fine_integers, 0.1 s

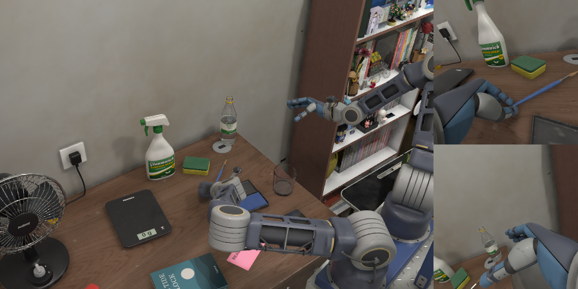R 707 -224 237, 58 74 -34, 79 -62 0, 81, tips 13 -11 103, 18 87 105, 3 89 106, -11 90 103. L 787 110 12, 25 -51 -82, -89 -45 0, 0, tips 13 -29 105, 14 -47 106, 5 -37 62, -8 -34 56. Camera -73 1008 1263, 52 -56 -64, -72 -69 2
70713,-22378,23700,-20014,-9732,-14066,8060,1281,-1067,10320,1759,8729,10484,301,8949,10559,-1090,8987,10254,78668,10998,1206,23216,-14334,7269,0,1333,-2948,10460,1385,-4695,10559,522,-3667,6248,-807,-3354,5567

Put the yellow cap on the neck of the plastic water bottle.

70714,-22375,23701,-20014,-9732,-14067,8057,1292,-1060,10330,1763,8874,10457,306,8970,10556,-1083,8962,10257,78685,10991,1179,23218,-14335,7275,0,1231,-3450,10462,1380,-4250,10561,502,-3663,6193,-806,-3354,5598
